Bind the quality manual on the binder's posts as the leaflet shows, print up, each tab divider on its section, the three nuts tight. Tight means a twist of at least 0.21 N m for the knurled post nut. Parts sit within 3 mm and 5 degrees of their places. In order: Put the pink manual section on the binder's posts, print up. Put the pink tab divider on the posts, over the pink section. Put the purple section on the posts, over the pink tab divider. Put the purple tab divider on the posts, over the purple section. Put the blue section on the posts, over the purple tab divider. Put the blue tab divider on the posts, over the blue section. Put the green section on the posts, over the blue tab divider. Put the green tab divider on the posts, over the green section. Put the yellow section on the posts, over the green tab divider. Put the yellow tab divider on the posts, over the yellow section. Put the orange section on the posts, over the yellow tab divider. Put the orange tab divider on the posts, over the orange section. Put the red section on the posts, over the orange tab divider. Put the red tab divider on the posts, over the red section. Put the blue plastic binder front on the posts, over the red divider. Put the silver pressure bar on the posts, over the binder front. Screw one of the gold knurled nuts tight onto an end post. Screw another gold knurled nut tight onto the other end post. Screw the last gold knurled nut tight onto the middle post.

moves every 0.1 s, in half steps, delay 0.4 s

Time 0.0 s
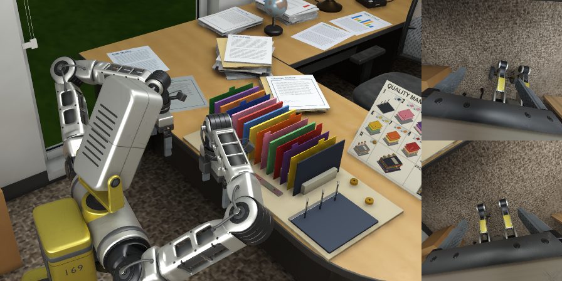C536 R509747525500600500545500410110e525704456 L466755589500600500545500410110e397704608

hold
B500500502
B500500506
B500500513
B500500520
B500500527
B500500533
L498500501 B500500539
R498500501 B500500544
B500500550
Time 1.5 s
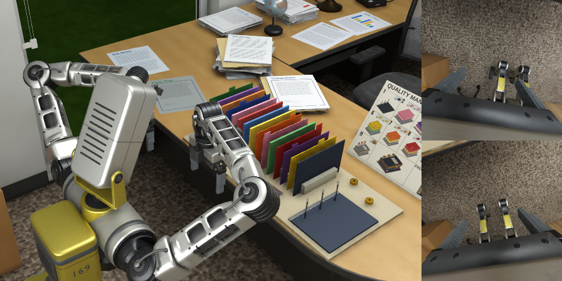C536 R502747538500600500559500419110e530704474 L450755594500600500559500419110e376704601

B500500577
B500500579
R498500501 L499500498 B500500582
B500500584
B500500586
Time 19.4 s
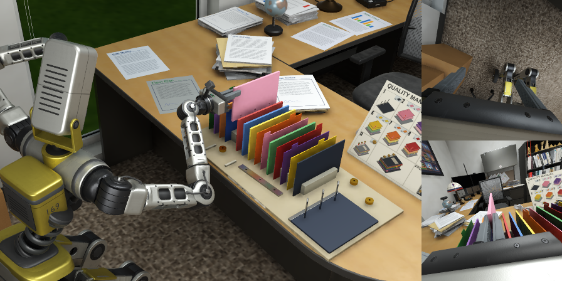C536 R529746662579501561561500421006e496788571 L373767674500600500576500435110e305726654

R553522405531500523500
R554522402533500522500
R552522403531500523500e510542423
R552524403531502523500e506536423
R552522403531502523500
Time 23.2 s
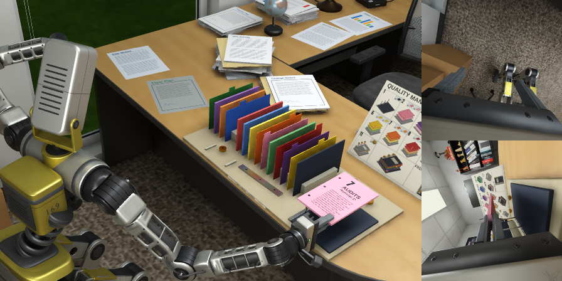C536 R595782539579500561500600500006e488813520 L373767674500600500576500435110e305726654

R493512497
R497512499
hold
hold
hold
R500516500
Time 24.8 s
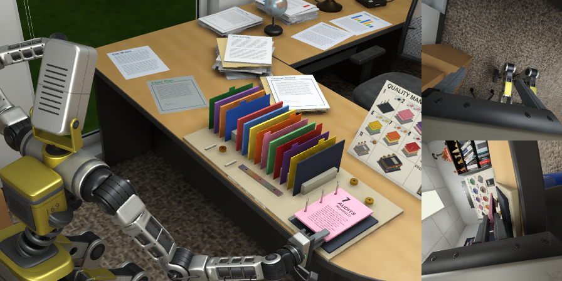C536 R594798539579500561499600501011e483818522 L373767674500600500576500435110e305726654

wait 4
R500500500
hold
hold
R503500482
R504500462
R502498444
R499494439498500501509
R482476452494500502500
R461460480488498503500
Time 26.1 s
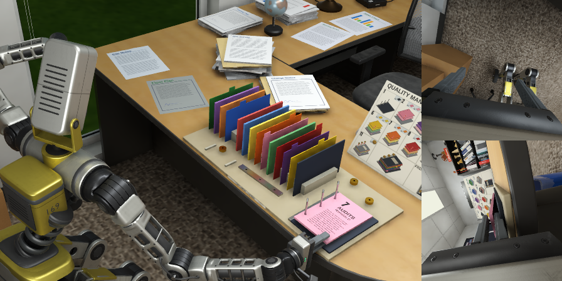C536 R594800537579500561499600500013e483818522 L373767674500600500576500436110e305726654

R451462519478496507500
R452468552470494512500
R453476568465492513500
R455476567464492511500
R454476565464490511500
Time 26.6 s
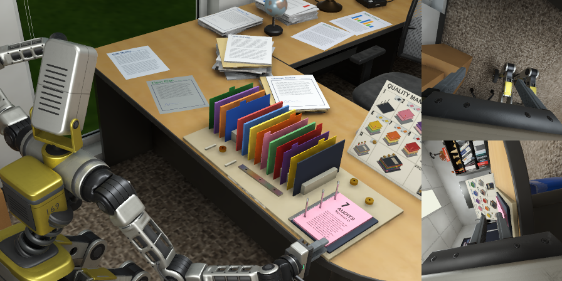C536 R589795526579506562498600494022e482816514 L373767674500600500576500435110e305726654

R452474566465490513500
R453474568464492511500
R451476569464492506500
R451476572463490502500
R452478573465490496500
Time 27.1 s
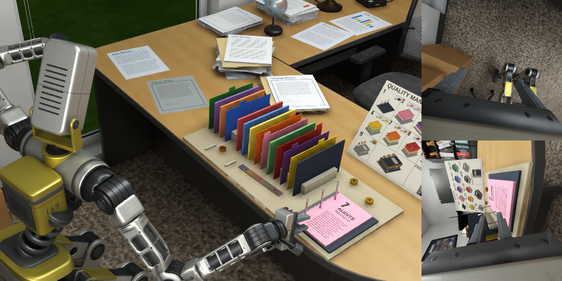C536 R577788544572534560488592462022e480814507 L373767674500600500576500435110e305726654

R456480573466490488500
R460484571469488482500
R466488566475488476500
R472492560479488471500
R476494556484488467500
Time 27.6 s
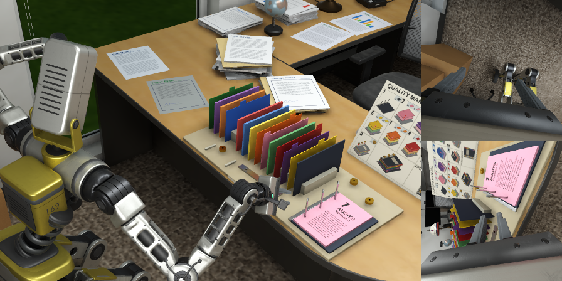C536 R564782563567554550490574434022e488804502 L373767674500600500576500435110e305726654

R479496553486488466500
R480498551487488465500
R482496550487488465500
R480498551489488467500
R478496552489488467500
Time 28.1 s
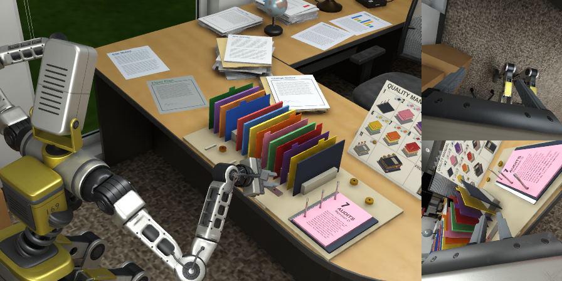C536 R556779579575546546514558419022e492798502 L373767674500600500576500435110e305726654

R478496552487488465500
R478498552486488466500
R477498550486488466500
R479498549487488465500
R478496552487486465500
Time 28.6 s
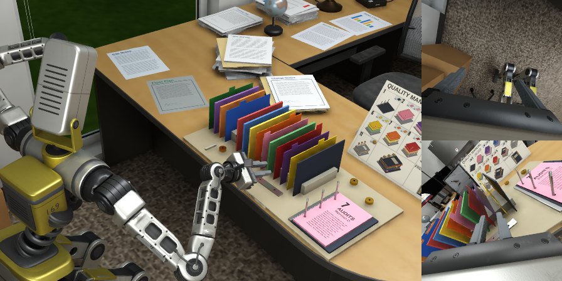C536 R552778591582530550536541416022e492800504 L373767674500600500576500435110e305726654

R479498553487488468500
R488496562488490470500
R497498570491492475500
R507498564496494486500
R511498547
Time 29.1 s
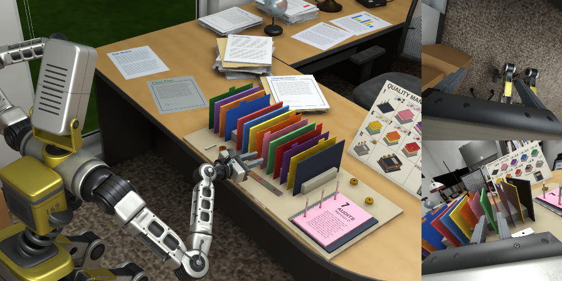C536 R546777606582508557556513418022e493803509 L373767674500600500576500435110e305726654

R509498525500500500500
hold
hold
hold
hold
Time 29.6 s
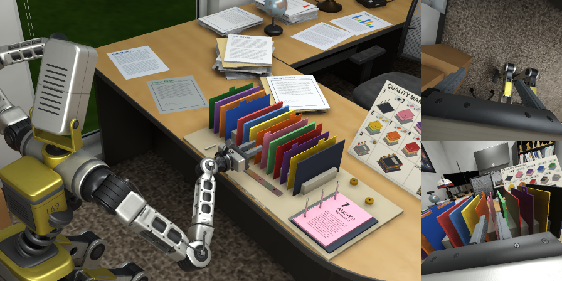C536 R546777622579500561561500421022e494807522 L373767674500600500576500435110e305726654

hold
hold
R502502499
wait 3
R509500506
R519500514499500498500e509492511
R526500522
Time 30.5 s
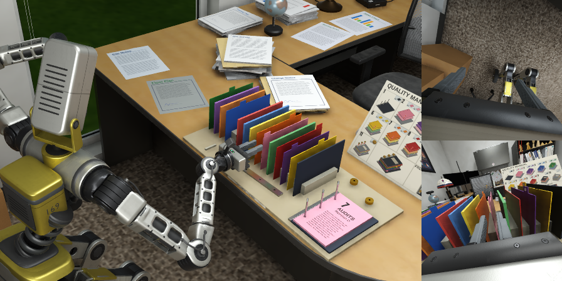C536 R547777622580500561561500420022e494807524 L373767674500600500576500435110e305726654

R529498524
R527498523
R522500519
R513500509
hold
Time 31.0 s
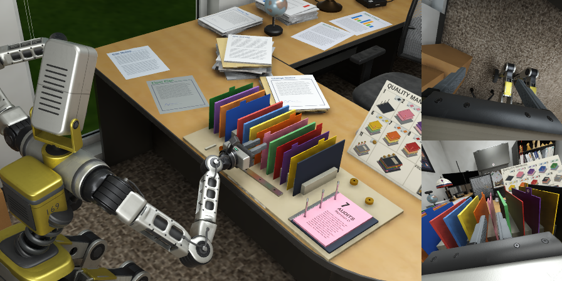C536 R550777624580500560560499420022e495806526 L373767674500600500576500435110e305726654

hold
R500500500500500500478
hold
hold
hold
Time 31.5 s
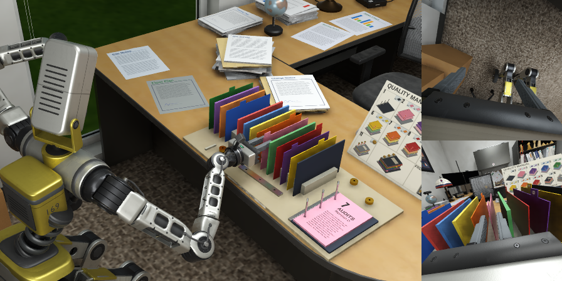C536 R555777628580500561561499420022e496806530 L373767674500600500576500435110e305726654

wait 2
R500482500
R500460500
R500430500
R500408500
R500392500e534446524
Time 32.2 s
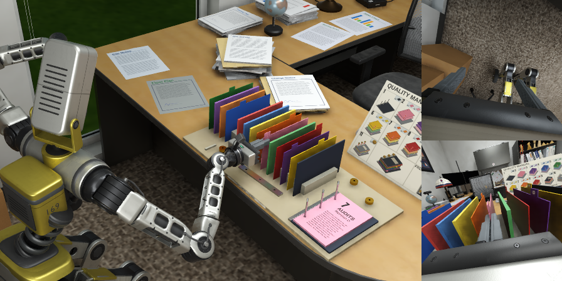C536 R555777628580500561561499420001e496806530 L373767674500600500576500435110e305726654

R500390500
R500388500
R502390499
R505396490507500503500
R509414477511500507500
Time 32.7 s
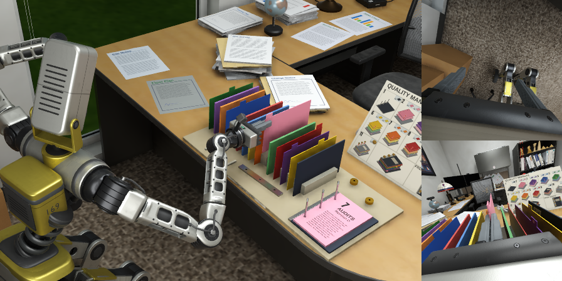C536 R555755628580500560560499420001e502797535 L373767674500600500576500435110e305726654

R517456456520500513500
R525498439526500519500e500510455
R529522434531500523500
R530522431531500523500
R530524431531500523500
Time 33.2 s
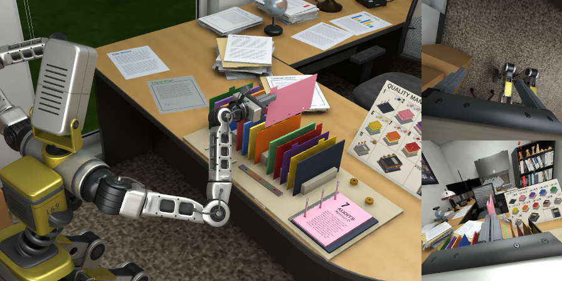C536 R556729625580500561560506421001e508783543 L373767674500600500576500436110e305726654

R530522431530500521500
R528524432529500524500
R528522432529500524500
R528522432529500524500
R531524433529502524500
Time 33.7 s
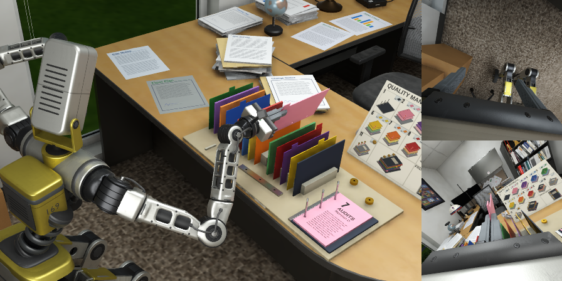C536 R564734607579499561556540427001e506789530 L373767674500600500576500435110e305726654

R530524431531502523500
R528524432531500523500
R530524431529500524500
R531524433529502524500
R529524434529502524500
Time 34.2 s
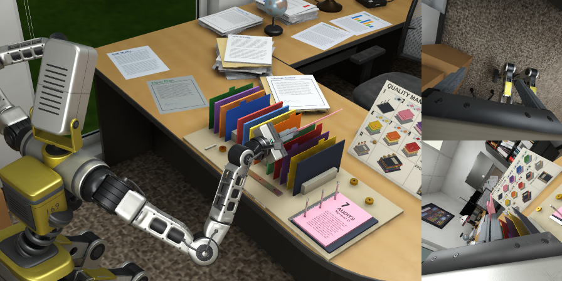C536 R570740590579500561546566441001e501796520 L373767674500600500576500435110e305726654

R529524434528500522500
R528522432528500522500
R530524431531500523500
R530528431531500523500
R532534430529500524500
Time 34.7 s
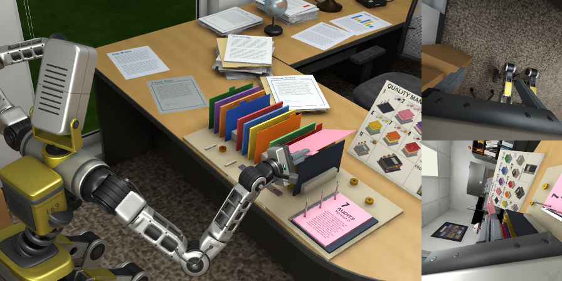C536 R579747570579500561527590465001e496803517 L373767674500600500576500435110e305726654

R533552432526502522500
R535570435521502518500
R532588446514500510500
R526594460
R522586472
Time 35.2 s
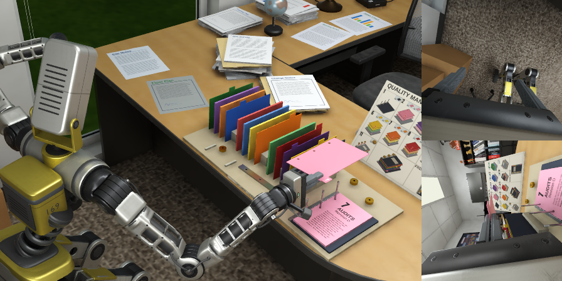C536 R586755552579500561507599492001e493806516 L373767674500600500576500435110e305726654

R517568478500502500500
R509546487
R504528495
R502512499
hold
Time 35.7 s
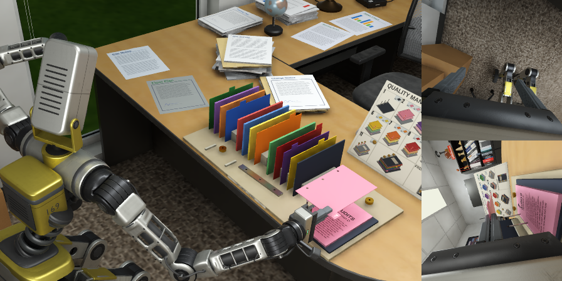C536 R594777540579500561500600500001e488812517 L373767674500600500576500435110e305726654

hold
hold
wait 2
R499498503
hold
R500498500
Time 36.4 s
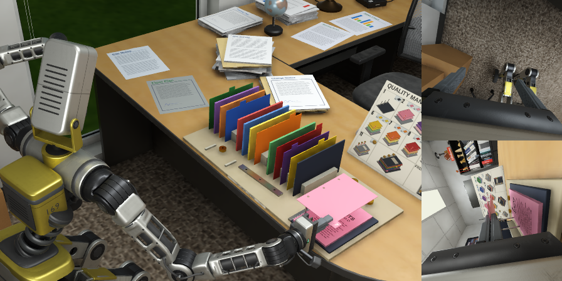C536 R594782539579500561500600500001e487813517 L373767674500600500576500435110e305726654

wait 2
R499506498
R499512498501500502500
R499514498
R500512500
R500508500
hold
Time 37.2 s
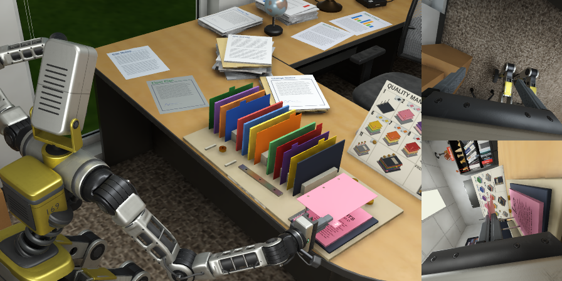C536 R594782539579500561500600500001e486813517 L373767674500600500576500435110e305726654

hold
R500514500
R500532500
R500546500
R500550500
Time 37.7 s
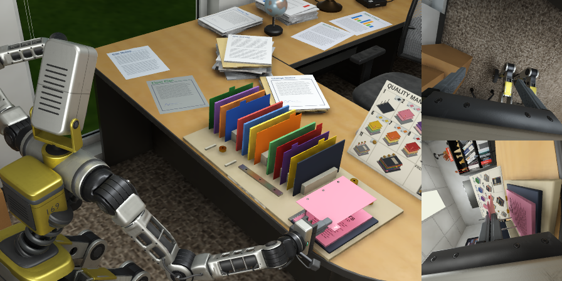C536 R594785539579501561499600500001e486814518 L373767674500600500576500435110e305726654

R500548500
R500540500500500500510
R500522500500500500508
hold
R500500500
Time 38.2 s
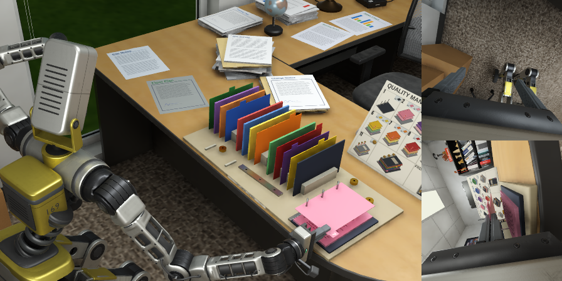C536 R594794539579501561499600500001e484816519 L373767674500600500576500435110e305726654

hold
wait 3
R500500481
R501500461
R504498443
R500492441500500500514
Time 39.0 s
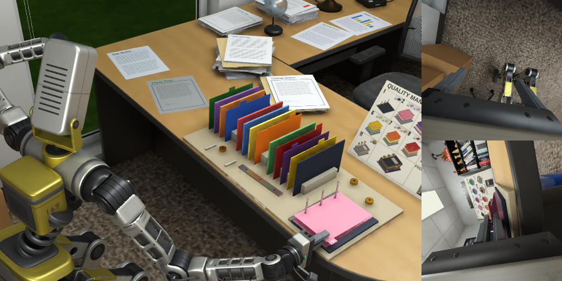C536 R594799539579501561499600500007e483817520 L373767674500600500576500435110e305726654

R478476457496500500500
R455462486491500501500
R440462533486498500500
R436472571481496500500
R436480590478496502500
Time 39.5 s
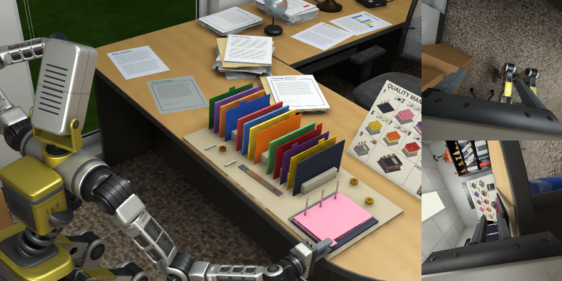C536 R594798527579501561499600500021e484815516 L373767674500600500576500435110e305726654

R436480593477496501500
R435478591477496501500
R435478591478494502500
R436480590478494502500
R436480590477496501500
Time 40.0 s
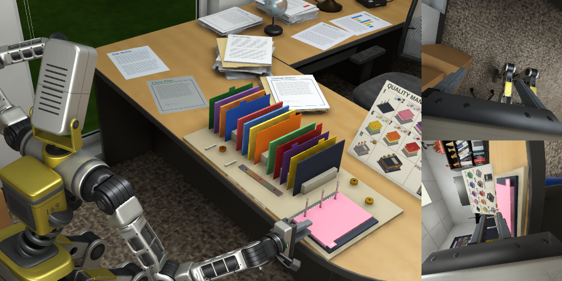C536 R580790538578510561498599486021e475820512 L373767674500600500576500435110e305726654

R436478590477496501500
R435478588477494501500
R436480590476494496500
R437482592477496493500
R437484592477496491500
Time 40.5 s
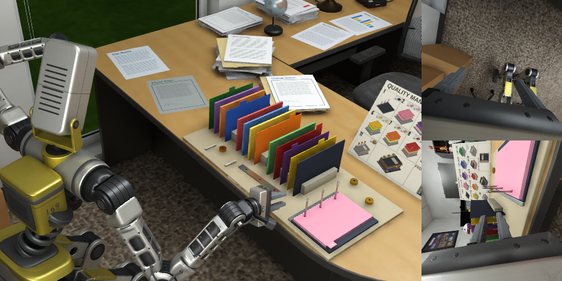C536 R561784565576526560498593463021e472822514 L373767674500600500576500435110e305726654

R439486594477494486500
R441490594477492482500
R441492594474492478500
R443494593477492475500
R446496594477492472500e518488558
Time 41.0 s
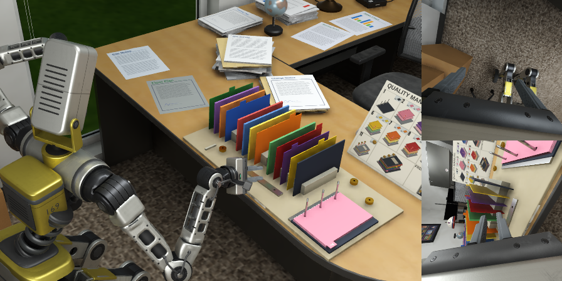C536 R545779590575534556504583444021e481819520 L373767674500600500576500435110e305726654

R449500592478492469500e512490556
R450500589480490468500e505492556
R451500588480490468500e499494558
R453498587480490468500e497492559
R450498586480492468500e494490558
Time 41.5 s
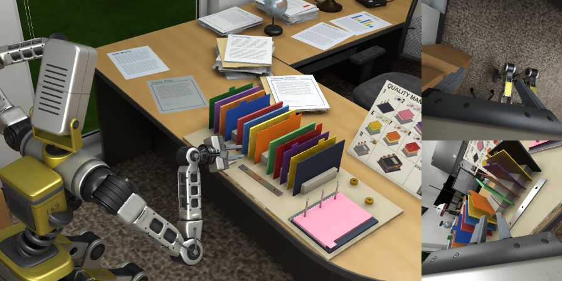C536 R530777615580529553525565428021e488815535 L373767674500600500576500435110e305726654

R450500586480492468500e493488559
R450500586480490468500e490486559
R451500588481490470500e488484560
R450500586481492470500e486482561
R453500587481492470500e484478560
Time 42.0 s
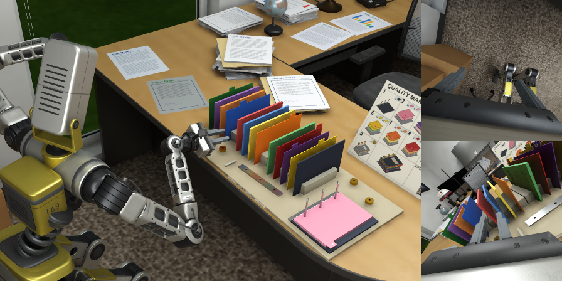C536 R517777638582515555546539420021e488813551 L373767674500600500576500435110e306726654

R465498591481492474500e484474560
R480498591486494478500e484470560
R498500575491496486500
R511498550
R512498526
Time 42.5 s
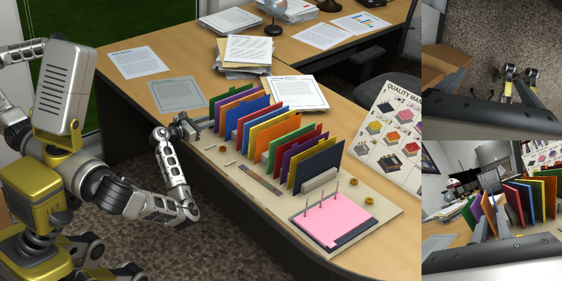C536 R506777659581504558558512419021e485808567 L373767674500600500576500435110e305726654

hold
hold
hold
hold
hold
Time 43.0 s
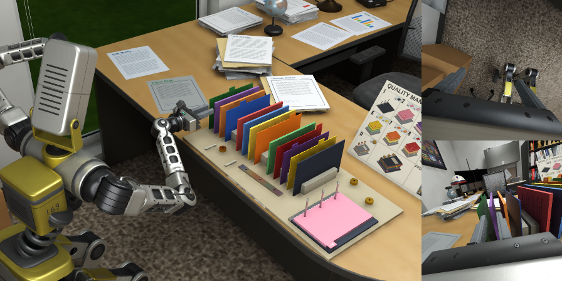C536 R505777676580499561561499420021e482802578 L373767674500600500576500435110e305726654

R500502500
hold
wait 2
R510502505
R520502513
R530500521
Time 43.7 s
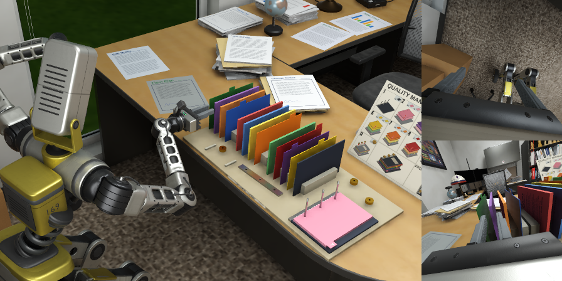C536 R505777676579500561561500421021e482802578 L373767674500600500576500435110e305727654

R531500526
R528500522
R522500517
R513500509500500500500
hold
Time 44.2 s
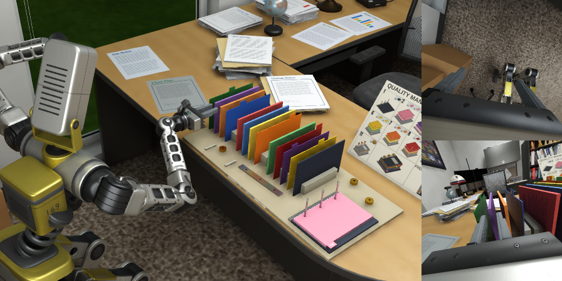C536 R510777679580500561561500420021e482801579 L373767674500600500576500435110e305727654

hold
R500500500500500500478
hold
hold
hold
hold
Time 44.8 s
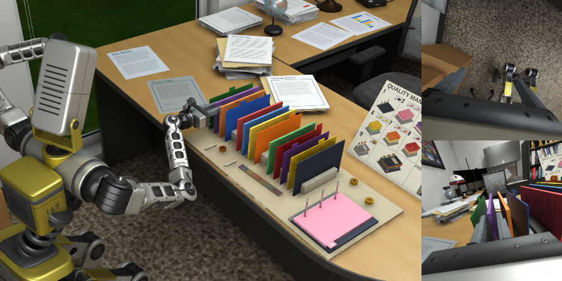C536 R514777682580500561561500420021e482799581 L373767674500600500576500435110e305727654

hold
R500482500
R500460500
R500426500e511464517
R500406500e511454521
R500392500e509448525
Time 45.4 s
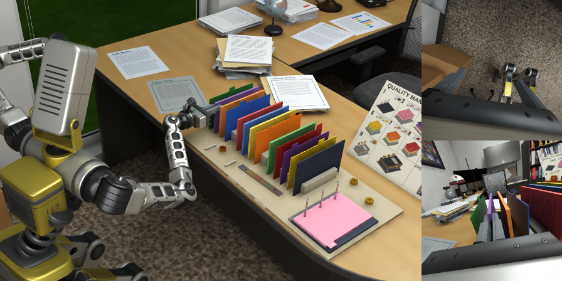C536 R514777682580500561561500420006e482799581 L373767674500600500576500435110e305727654

R500390500e505444527
R500388500e504438528
R501390497503500498500e501436528
R506396487506500501500e505444516
R513408473509500504500
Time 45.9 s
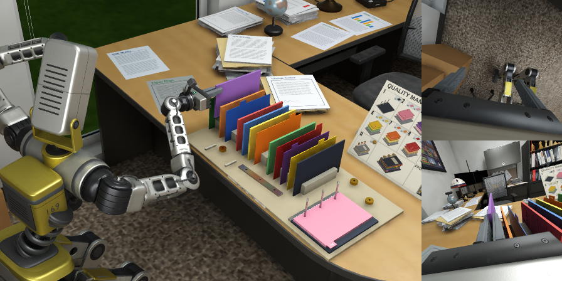C536 R514755682580501561561500420006e484790585 L373767674500600500576500435110e305726654

R531450445518500510500
R544494420527500516500
R551520406530500521500
R552520403531502523500e532554439
R552522403531502523500e529552434
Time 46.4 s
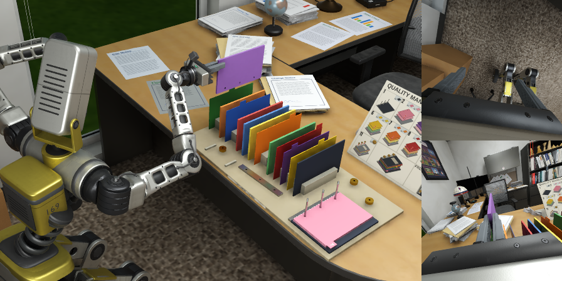C536 R515731679580500561561503420006e485775590 L373767674500600500576500435110e305726654

R553524405530500521500
R553524405530500521500
R552522403531502523500
R550522404531502523500
R550522404528500522500
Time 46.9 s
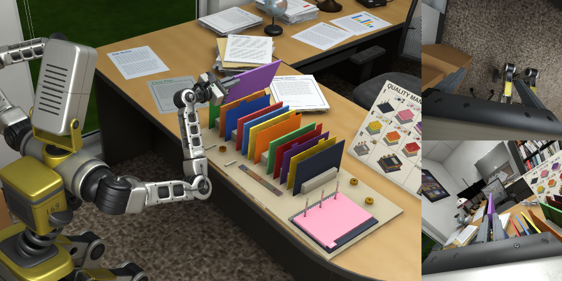C536 R529734653579500561556538427006e494787576 L373767674500600500576500435110e305726654

R551522406528502522500e502536432
R551520406530502521500
R551522406530502521500
R550522404530500521500
R550520404530500521500
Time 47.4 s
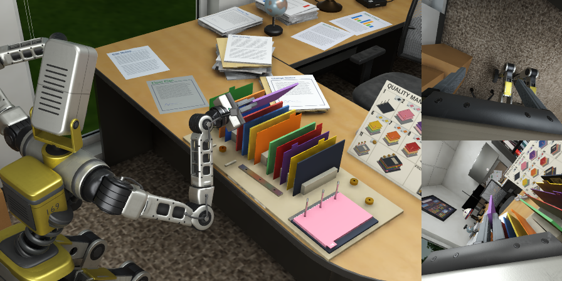C536 R542740627579500561546566441006e496800558 L373767674500600500576500435110e305726654

R550520404528502522500
R551520406529502524500
R551522406531502523500
R551522406530502521500
R551524406527502521500
